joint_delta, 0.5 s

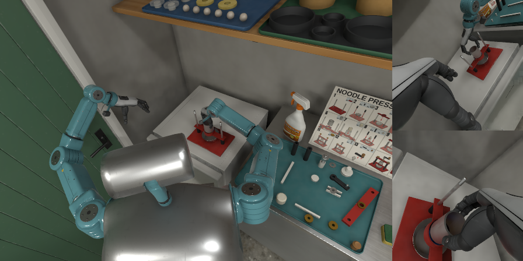R joints 71 28 -60 82 49 -69 27, 617 -130 83, 0 1 -100, 94 34 0, 47, tips 15 15 124, 24 77 125, 7 77 125. L joints 94 42 -60 81 97 -84 -20, 552 198 271, 0 0 -100, -50 86 0, 96, tips 15 12 123, 21 -106 124, 4 -106 125. Torso joints 341. Base. Camera -199 -162 986, 65 8 -76, -5 -99 -15

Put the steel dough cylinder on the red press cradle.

R491500498499494508501485t502519497i499490499m500490498 L500500500501500500500500 B500500500
